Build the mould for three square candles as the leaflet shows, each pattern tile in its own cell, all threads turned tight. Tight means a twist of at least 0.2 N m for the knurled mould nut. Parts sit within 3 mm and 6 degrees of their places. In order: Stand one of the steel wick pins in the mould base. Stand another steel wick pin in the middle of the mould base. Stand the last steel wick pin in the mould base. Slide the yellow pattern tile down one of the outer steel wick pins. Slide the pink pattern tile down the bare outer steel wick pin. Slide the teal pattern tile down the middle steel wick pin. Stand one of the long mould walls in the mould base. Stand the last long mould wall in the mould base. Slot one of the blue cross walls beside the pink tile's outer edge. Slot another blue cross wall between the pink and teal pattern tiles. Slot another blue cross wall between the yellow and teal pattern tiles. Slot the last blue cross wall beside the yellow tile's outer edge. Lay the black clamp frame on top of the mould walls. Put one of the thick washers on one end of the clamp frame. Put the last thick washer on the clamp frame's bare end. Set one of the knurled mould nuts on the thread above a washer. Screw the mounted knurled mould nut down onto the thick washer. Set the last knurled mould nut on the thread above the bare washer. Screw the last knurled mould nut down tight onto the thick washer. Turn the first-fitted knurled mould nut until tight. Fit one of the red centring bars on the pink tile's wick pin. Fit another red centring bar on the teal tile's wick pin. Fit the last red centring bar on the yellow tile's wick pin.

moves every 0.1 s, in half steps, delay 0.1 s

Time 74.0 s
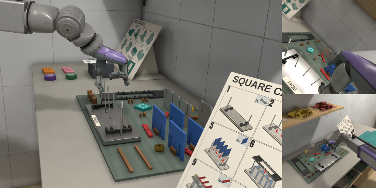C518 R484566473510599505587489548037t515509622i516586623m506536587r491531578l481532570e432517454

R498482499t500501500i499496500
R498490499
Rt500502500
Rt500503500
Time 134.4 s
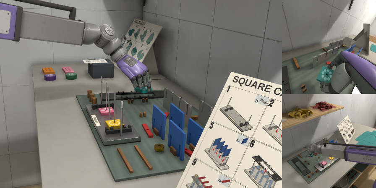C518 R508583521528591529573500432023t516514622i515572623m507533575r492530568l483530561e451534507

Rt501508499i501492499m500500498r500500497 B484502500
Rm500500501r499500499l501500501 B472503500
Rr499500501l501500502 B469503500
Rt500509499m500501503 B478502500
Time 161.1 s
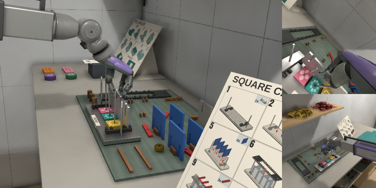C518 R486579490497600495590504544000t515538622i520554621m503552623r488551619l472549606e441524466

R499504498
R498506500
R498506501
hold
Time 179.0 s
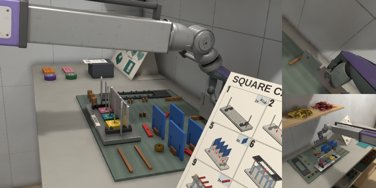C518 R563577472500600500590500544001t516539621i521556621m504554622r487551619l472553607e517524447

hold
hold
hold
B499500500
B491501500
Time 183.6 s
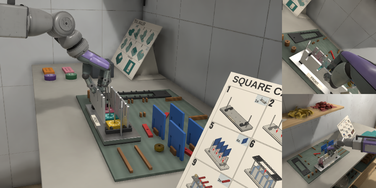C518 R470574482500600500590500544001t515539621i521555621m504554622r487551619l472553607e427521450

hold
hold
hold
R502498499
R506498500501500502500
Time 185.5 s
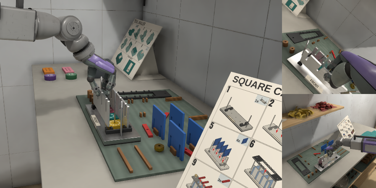C518 R473578484496600501589503545001t515539621i521555621m504554622r487551619l472553607e432523451

R500510498t499518492i499489496
R499508496
R500506492
R503502488
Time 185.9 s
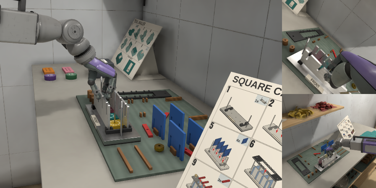C518 R473580483496600501589503545001t515539621i521555621m504554622r487551619l472553607e433525451

R503498486
R502500492
R500504498
R500506502
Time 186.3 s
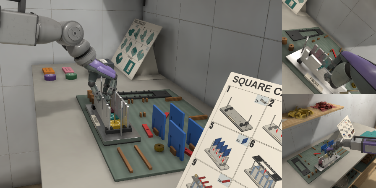C518 R474581483496600501589503545001t515539621i521555621m504554622r487551619l472553607e433526451

R498504501
R498502501
hold
hold
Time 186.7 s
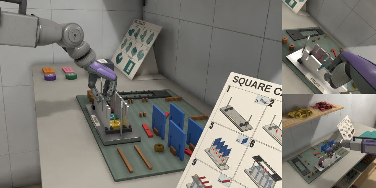C518 R474582483496600501589503545001t515538621i521555621m504554622r487551619l472553607e433526451

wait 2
R500498498t500509496i500495498m500499499r501498499
Rt501500500i500499500m500501500r500501500
Rt500499500i500501500l500501500
Rm500501500
Rt499500499i500501500m500501500r500501500l500502500
Rt500499499i500501500m500502500r500502500l500502500
Rt500496500i500505501m500505500r500505500l500505501
Rt500494500i500507501m500507500r500507500l500507501
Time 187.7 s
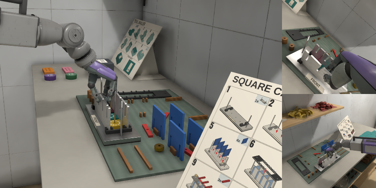C518 R474582483496600501589503545006t515536621i521557622m504556622r487553619l472555607e433527451

Rt500496501r500508500l500509500
Rm500504501r500507500
Rl500505500
Rr500503500
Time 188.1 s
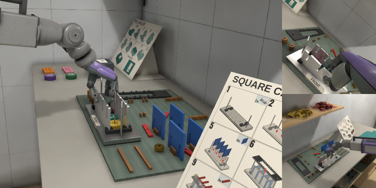C518 R474582483496600501589503545017t515531622i521564623m504563623r487562619l472564608e433527451

R499494498
R499486498
R499468498
R500446498
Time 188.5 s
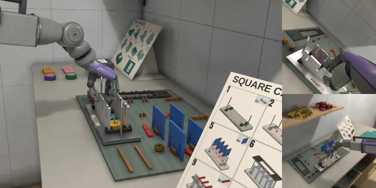C518 R473579483496600501589503545018t515531622i521564623m504564623r487564619l472566608e433524451

R500436498
R499446498
R499464498
R500480498
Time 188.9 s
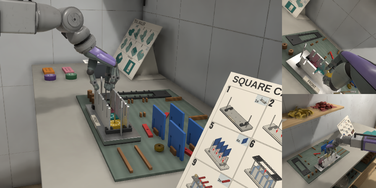C518 R473569483496600501589503545018t515531622i521564623m504564623r487564619l472566608e433516451

hold
hold
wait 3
R499500498
hold
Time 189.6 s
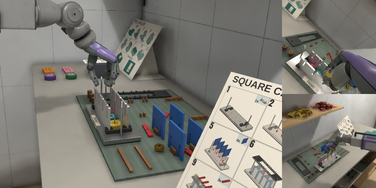C518 R474568483496600501589503545018t515531622i521564623m504564623r487564619l472566608e433515451

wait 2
Rt500499500i500502500m500499500
Rt500491502i500512501m501493496r500496499
Rt500476503i498526500m501483486r501484491l503490497
Rt500466501i495533496m502478476r503473476l507475486
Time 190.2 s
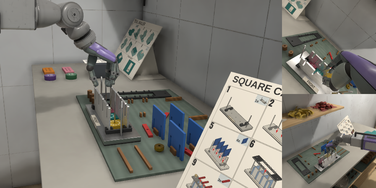C518 R473568483496600501589503545029t515522624i520576624m504556618r487559617l473564608e433515451

Rt500470499i495528495m502482471r503476469l509470471
Rt501480497m501489478r502486472l508479467
Rt500490498r501493482l504492479
Rm500498494r501497491l502498489
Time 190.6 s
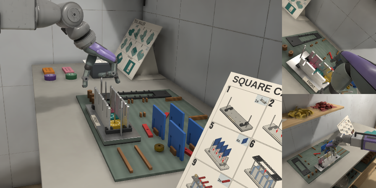C518 R473568483496600501589503545064t515492623i516603619m506537589r491534583l481534576e433515451

Rl501499496
R505498495502500500500t500503499i500497501l501499497
R517496490504502501500t500507500i500494502l501499498
R537492483506504501500t500510500i500491503
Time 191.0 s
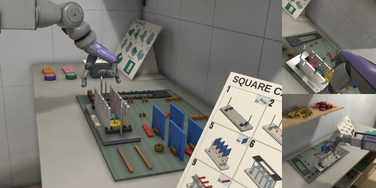C518 R475568483496600502589503545060t515493622i516601619m506537587r492532579l481532572e434515450

R561488472510504502500t500511500i500490503
R581488465514506503500t500511500i499490502
R595490458515508504500t500511500i499489502
R600494458515508504500t500510500i500489501
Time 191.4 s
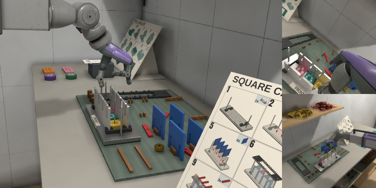C518 R490566477493599510591502541041t515506622i515588622m506536586r492532579l481532571e448515444

R600504458517508504500t500508500i500489501
R595516458515508504500t500506500i500489500
R590526461515508504500t500504500i500489500
R581532465514506502500t500505500
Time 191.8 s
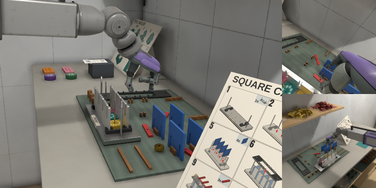C518 R509569469490597522593501537025t515515622i515575623m506536586r492532579l481532571e467519435

R565532471512506501500t500506500i500494500
R544526480t500508500i500494500
R524520488504504501500t500508500i500495500
R510510494t500508500
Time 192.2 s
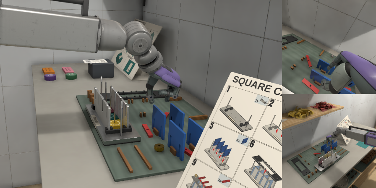C518 R520575466490596527594500534014t515523622i515567623m506536586r492532579l481532571e477525430

hold
Rt500501499i500499500
Rt501506498i501493499m500499499r500499498l501500499
Rt500502500i500499500m500500501r500500499l501500500
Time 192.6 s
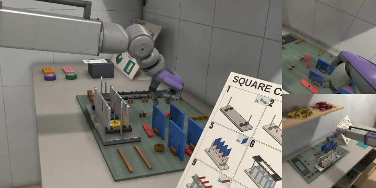C518 R520575465490595528594500533007t515528622i516564622m506536586r492531578l482532571e477525430

Ri500501500m500500501
hold
hold
R496506499
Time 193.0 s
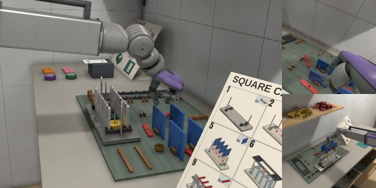C518 R520575465490596528594500533006t515530622i516565623m506536587r492532578l482532571e477525430

R496516499
R496528499500500498500
R496534499
R496532499
